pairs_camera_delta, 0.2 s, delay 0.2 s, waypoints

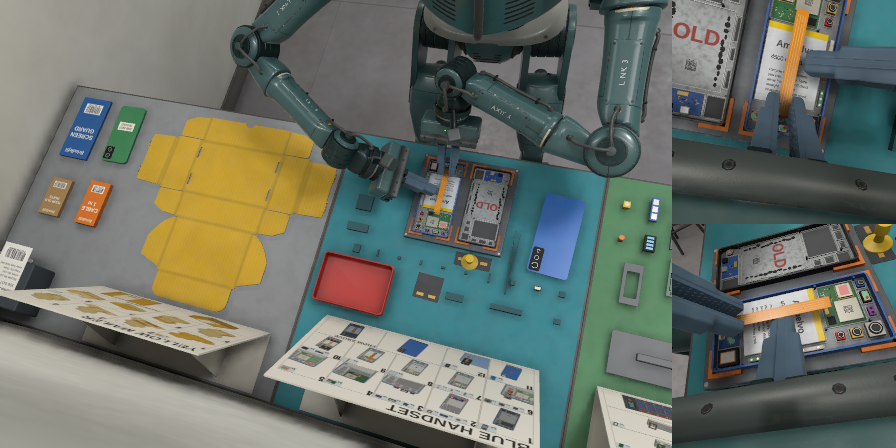R 194 -72 1230, 89 36 27, -28 92 -28, 0. L 230 -115 1228, 4 75 66, -94 -19 29, 11. Base. Camera 1178, -20 -33 -92

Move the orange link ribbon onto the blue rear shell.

R: position x=+1 y=+2 z=+11 rotation rx=+0.7 ry=-0.8 rz=+0.1 grip=+1 | L: position x=+5 y=+1 z=-6 rotation rx=+0.0 ry=+0.0 rz=+0.1 grip=-4 | base forward=+0 left=+0 turn_left=+0.0
